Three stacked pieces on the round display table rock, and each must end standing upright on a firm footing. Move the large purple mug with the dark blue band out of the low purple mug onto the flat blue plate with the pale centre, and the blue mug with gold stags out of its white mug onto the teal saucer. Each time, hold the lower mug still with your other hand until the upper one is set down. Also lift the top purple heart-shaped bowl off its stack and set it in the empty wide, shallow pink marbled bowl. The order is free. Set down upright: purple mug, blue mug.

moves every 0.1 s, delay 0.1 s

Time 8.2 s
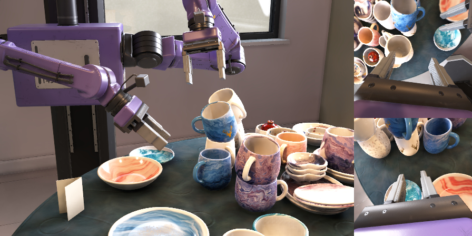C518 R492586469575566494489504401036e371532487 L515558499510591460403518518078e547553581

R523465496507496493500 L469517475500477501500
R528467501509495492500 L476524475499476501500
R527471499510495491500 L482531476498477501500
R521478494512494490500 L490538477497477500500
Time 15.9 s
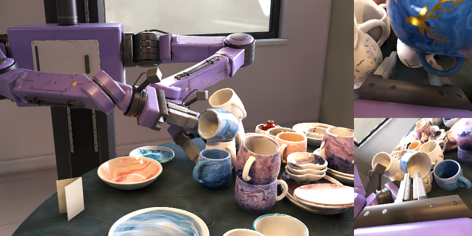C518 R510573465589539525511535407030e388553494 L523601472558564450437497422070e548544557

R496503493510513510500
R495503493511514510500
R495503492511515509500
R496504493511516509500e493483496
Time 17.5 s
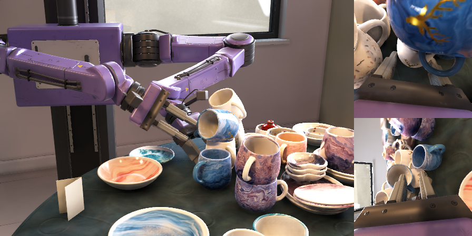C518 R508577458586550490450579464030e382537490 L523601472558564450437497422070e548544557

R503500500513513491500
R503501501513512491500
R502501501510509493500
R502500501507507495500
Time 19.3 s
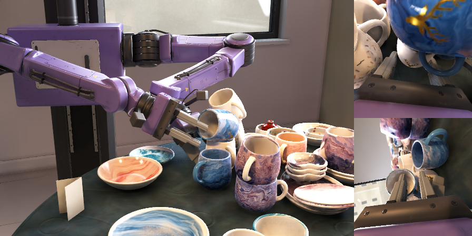C518 R516580460589541483456589488030e389537494 L523601472558564450437497422070e548544557

hold
R501500501
hold
hold
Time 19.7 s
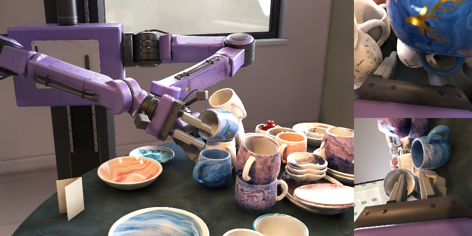C518 R517581460589541482456589487030e390538494 L523601472558564450437497422070e548544557

hold
R500500500500500500470
hold
hold
hold
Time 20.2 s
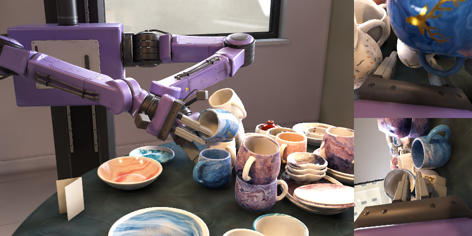C518 R517581460589541482456589487008e390538495 L523601472558564450437496422070e548544557

R499499500
R499498500
R499496499
R498492499
R497488498
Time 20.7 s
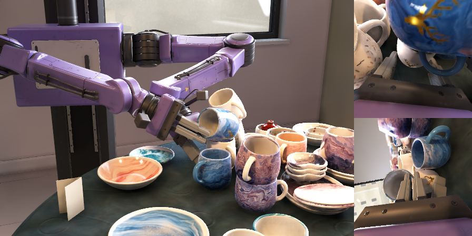C518 R517580460589542482456589487008e390538494 L523601472558564450437496422070e548544557

R496486498
R497486498
R497488499
R498491500501500499500
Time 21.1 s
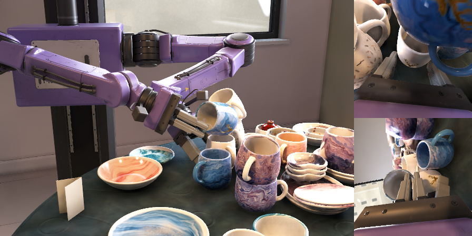C518 R516576459589542482456589487008e389535494 L523601472558564450437496422070e548544557

hold
R499498500
hold
hold
R496497498498499500500
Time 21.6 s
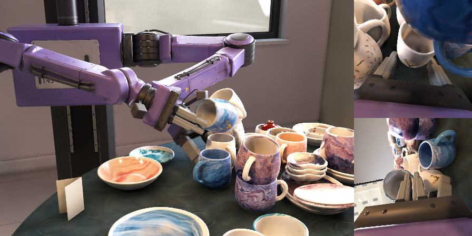C518 R515575459589541483456589488008e388535494 L523601472558564450437496422070e548544557

R491495494495497501500
R483492488490495503500
R476490484487492505500
R471488482484490506500
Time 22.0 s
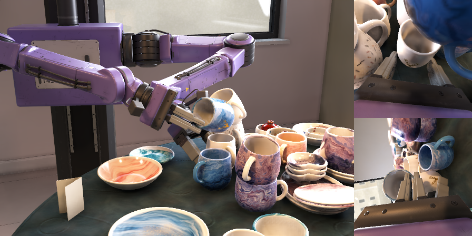C518 R512573456589542483455587479008e383535491 L523601472558564450437496422070e548544557

R469488482483489507500
R468490485482489507500
R469492488482489507500
R470494494483489507500
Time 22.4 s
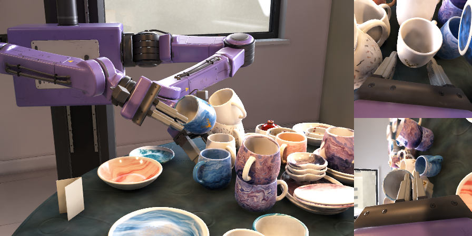C518 R501570450587547485451575456008e374535488 L523601472558564450437496422070e548544557

R471496498483488507500e476491495
R472499503483488507500
R472501508483488508500
R474503513483488508500
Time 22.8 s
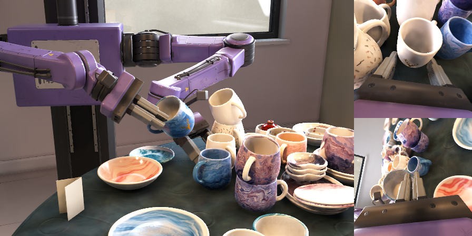C518 R491569450584552487453559434008e365531486 L523601472558564450437496422070e548544557

R476504518483488507500
R479506521483488507500
R481507524483488507500
R485507526483488508500
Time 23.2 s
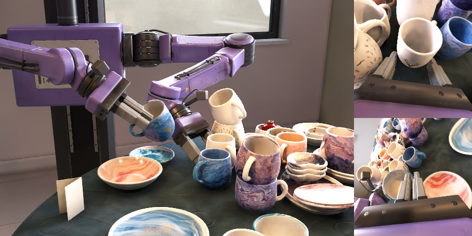C518 R482571456581557487459539417008e358526487 L522601472558564450437496422070e548544557

R489509528483488507500
R494509528483488507500
R498509527483488507500
R502510526483489507500
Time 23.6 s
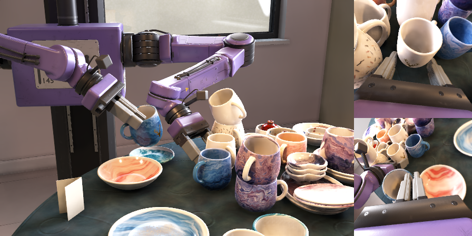C518 R479574465578561486470516406008e357518489 L522601472558564450437496422070e548544557

R505511524484490506500
R508512520487492505500e521481512
R510513516491494503500e521488509
R510514511496496502500e519495506
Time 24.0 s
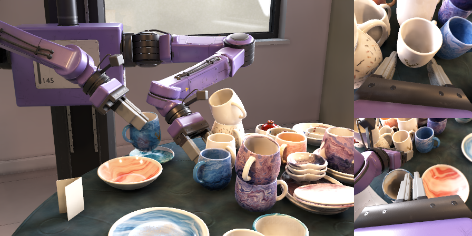C518 R481578473575564483481496402008e363511493 L522601472558564450437496422070e548545557

R508513507e515500503
R505510504e510502501
R502507502e505502500
Re502501499
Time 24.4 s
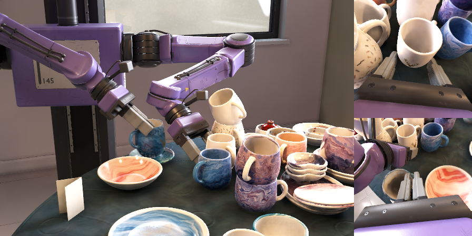C518 R484583475574565483483494402008e368511494 L523601472558564450437496422070e548544557

hold
hold
hold
hold
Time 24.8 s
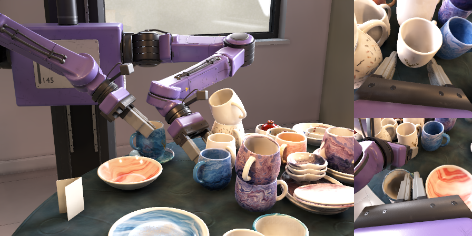C518 R484583475574565483483494402008e368511494 L522601472558564450437496422070e548544557

R500500500
R500501500499500500518
hold
hold
hold
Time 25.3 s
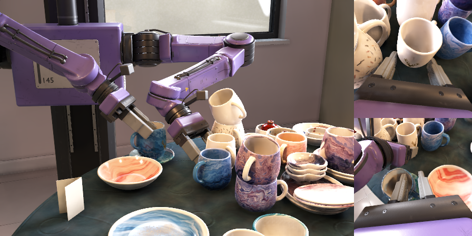C518 R484583475574564483483493402026e368511494 L522601472558564450437496422070e548544557

hold
hold
L500499500500500500507
hold
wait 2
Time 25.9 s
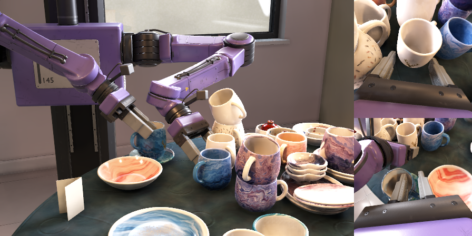C518 R484583475574564483483493402026e368511494 L523601472558564450437496422077e548544557

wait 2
R500496501
R500490501
R500482502 L499496501
R500476501 L497491502
R501475495501501499500 L495482503
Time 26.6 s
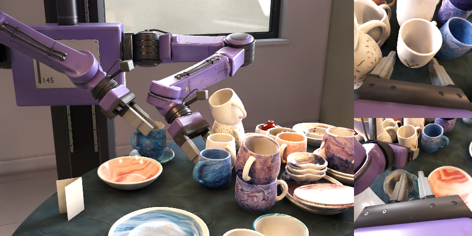C518 R484580475574564483483493402026e367510495 L522600472558564450437496422077e548544557

R502477485502502496500 L493475503
R503484470504503493500 L491470503501500500500
R503492458505504491510 L488470502503500499500
R503499448505505490500 L487470499504500499500
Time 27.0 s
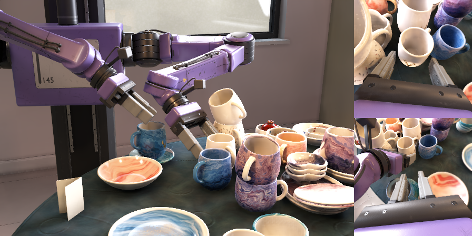C518 R485572469577561483481497402026e363515491 L520592473558565450437497422077e548542557

R503504444505506489500 L487471494505500500500
R503506441505506489500 L493473487505500501500e496489482
R504505441506506489500 L500476479506501501509
R503505444505506489500 L509480468506503502500
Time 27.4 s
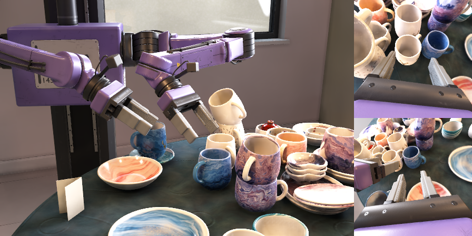C518 R486573450583552481474506404036e362533486 L516582471558567454437501423077e547538551

R503505449505505490500 L515484457506504504500
R502504461503504492500 L519490448505506506500
R501503475502503495500 L519498443504507508500
R501502488501502497500 L518509444503508509500
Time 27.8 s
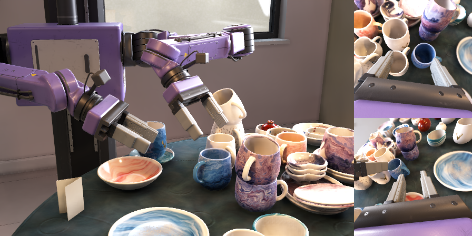C518 R487575433587544479470515406036e366546485 L521577455552574457433504426086e544535544

L517518450503508509500
L516527459503508508500
R500499500 L516531469502507507500
L513527480501505505500
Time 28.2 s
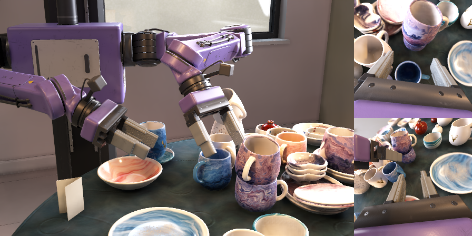C518 R487575431588543479469516406036e366547485 L527583438540581456426500433086e542537537

L510519489501503503500
hold
L502504499
hold
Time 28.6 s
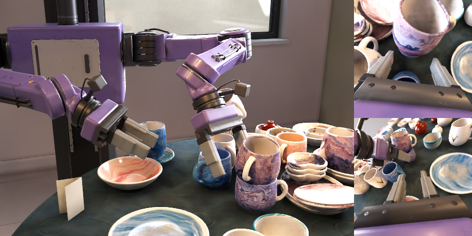C518 R487575431588543478469516406036e366547485 L530589434535583456424498435086e541538536

hold
hold
L502501499
L503503497
L506506494
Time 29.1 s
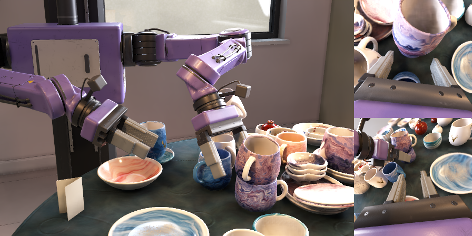C518 R487575431588543478469516406036e366547485 L531590434535583456424498435086e541538536

L508509492
L510510491
L509510490
L508507492
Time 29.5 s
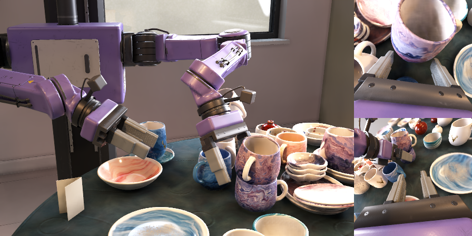C518 R487575431588543478469516406036e366547485 L534593431535583456424498435086e541539534

L506505494
L503503497
hold
hold
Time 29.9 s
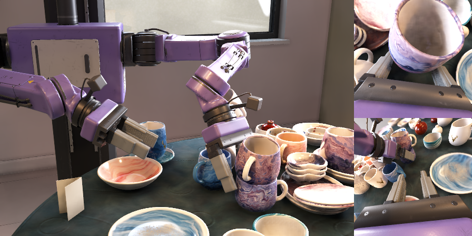C518 R487575431588543478469516406036e366547485 L536595429535583456424498435086e540540533

L500499501500500501497
L500499501500500501496
L500499500500500500497
hold
